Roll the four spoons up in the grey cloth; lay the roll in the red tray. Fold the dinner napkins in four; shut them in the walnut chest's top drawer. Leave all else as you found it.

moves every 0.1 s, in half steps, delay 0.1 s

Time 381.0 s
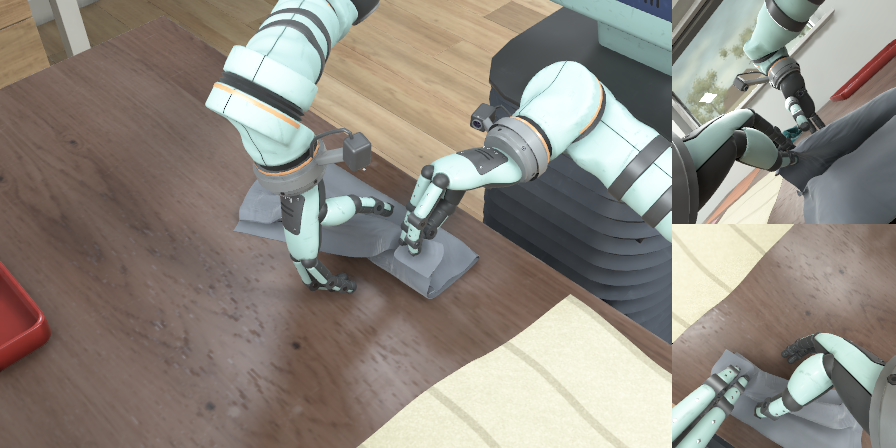C544 R498648394568565535450575458071t512498604i518581605m503581605e497613462 L510644391445574462557567548000t512469605i518460605m504460606e603648373

R515494510507498493500
R512494513505498495500
R512496515503500496500
R514496516503500496500
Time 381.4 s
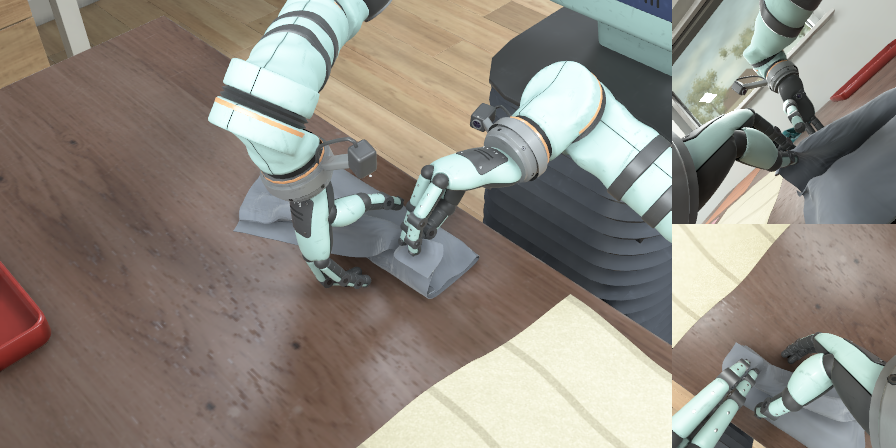C544 R501648395570559539454580461071t512498604i518581605m503581605e500611459 L510644391445574462557567548000t512469605i518460605m504460606e603648373

R514496516
R512496517502500498500
R510494515503500496500e491496507
R510492513e489492506 Le499492494
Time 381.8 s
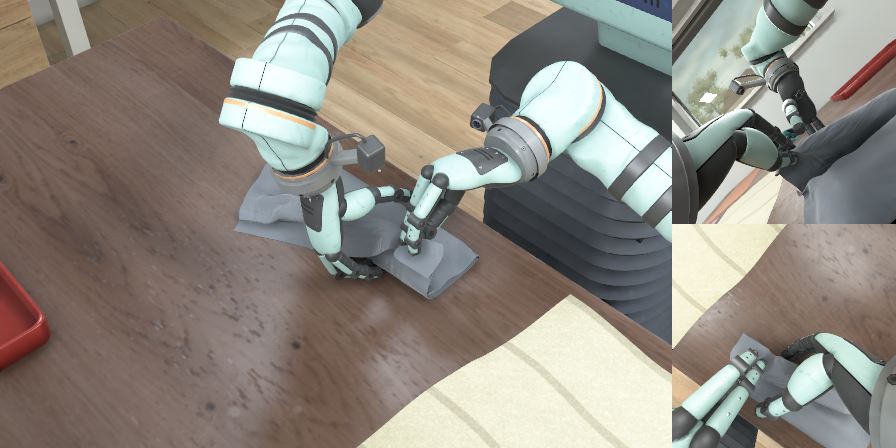C544 R504648397572557541456582463071t512498604i518581605m503581605e498614461 L510644391445574462557567548000t512469605i518460605m504460606e603648373

R506490513e489496507
R506490513
R504488514
R504486514
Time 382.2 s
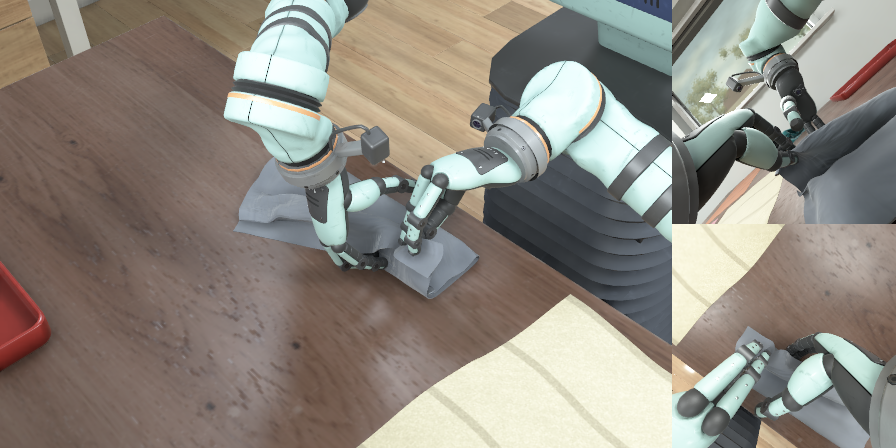C544 R505646399572556541457583464071t512498604i518581605m503581605e495613463 L510644391445574462557567548000t512469605i518460605m504460606e603647373

R504488512
R501490510
R501492508
R503492506
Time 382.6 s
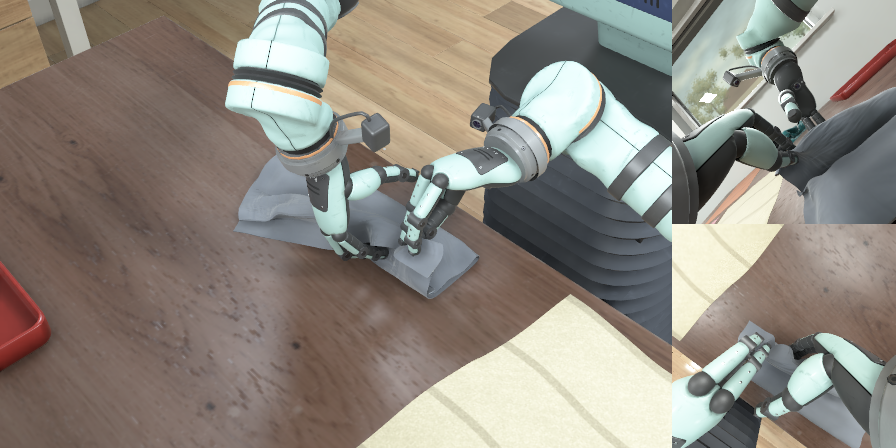C544 R506645401572556541457583464071t512498604i518581605m503581605e492613465 L510644391445574462557567548000t512469605i518460605m504460606e603647373

hold
hold
R501498504
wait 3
R501498504 L498498500
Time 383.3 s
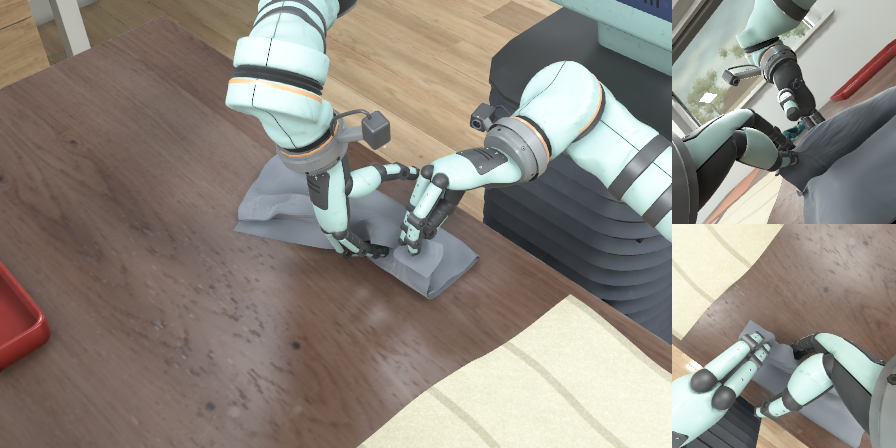C544 R506644401572555541457583464071t512498604i518581605m503581605e492613466 L510644391445574462557567548000t512469605i518460605m504460606e603647373

L496498497502500498500
R498502502502498500500 L493500495
R498504500502496502500 L493500493504500498500
R500504502 L493500491503500496500
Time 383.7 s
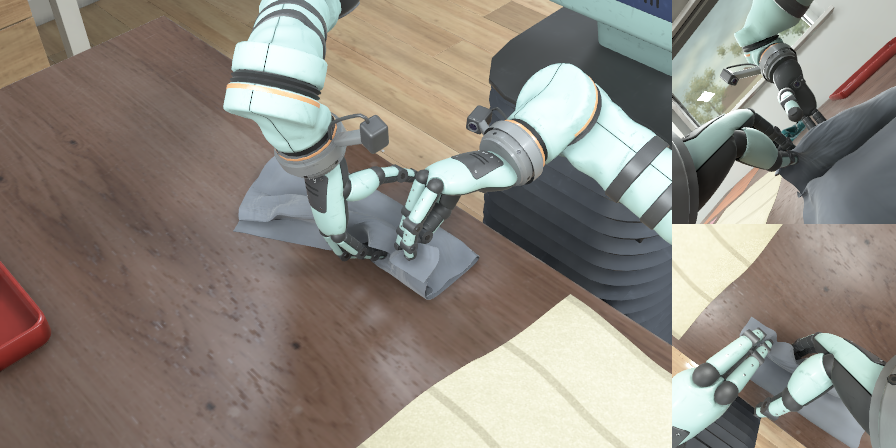C544 R505645401572555542458583464071t512498604i518581605m503581605e493613465 L509645389445575463558566549000t512469605i518460605m504460606e603647372

R498502502500496502500 L491500491503500496500
R496502502502496502500 L491500493503500496500
R497502504502496502500e509488491 L491500493
R495500509500494502500e503490496 L493498495
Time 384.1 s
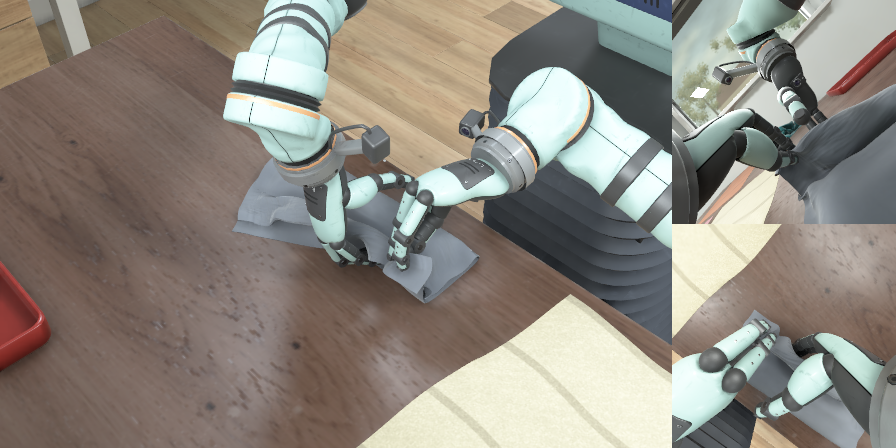C544 R504647401570555545458583464071t512498604i518581605m503581605e495612463 L507645387448578465560562551000t512469605i518460605m504460606e602646372

R491500511501490504500e505494495 L498498498
R492500513501488504500 L500498500
R492498515502488502500 L500500500
R490496515502488502500 L498498500500500498500
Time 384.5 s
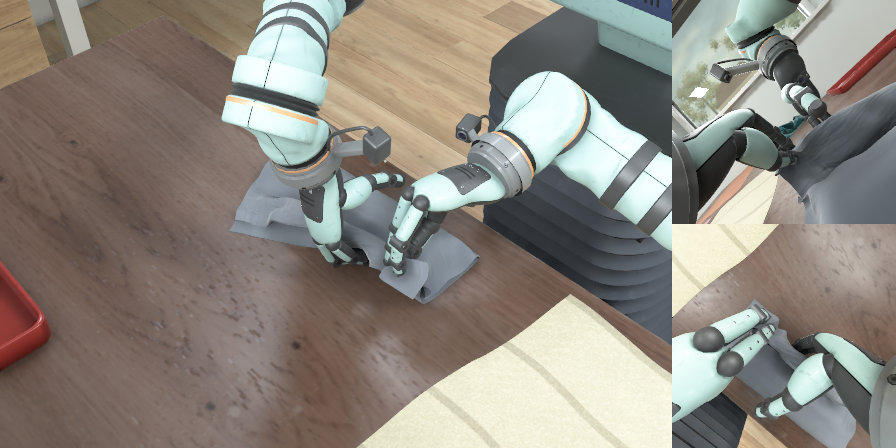C544 R502647403565556551459583462071t512498604i518581605m503581605e494611463 L506646386448578465560562551000t512469605i518460605m504460606e602645371

R490498515501488504500 L498498500
R490498515501488504500 L500498500500500500500
R490498515502488504500 L500498500
R492496515502488504500 L500498500
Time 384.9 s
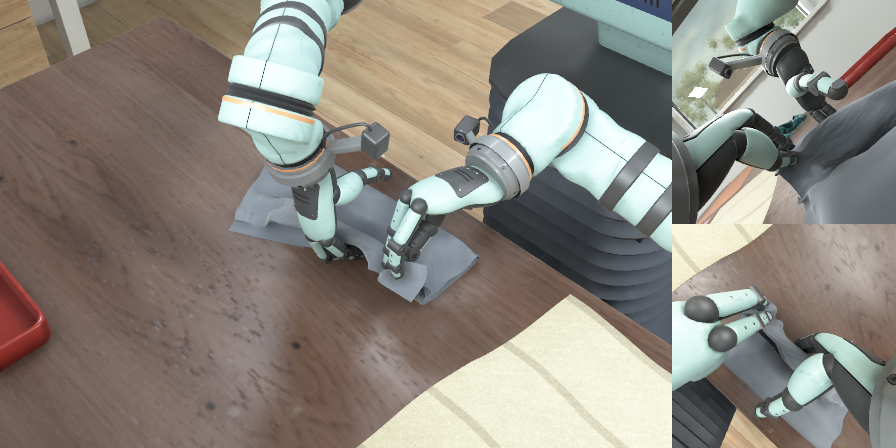C544 R499648405559557557460582459071t512498604i518581605m503581605e494610463 L505646385449579466560562551000t512469605i518460605m504460606e602645371

R492496515500490502500 L500498500
R490498515498492502500
R490498515498494502500
R490496515498494502500
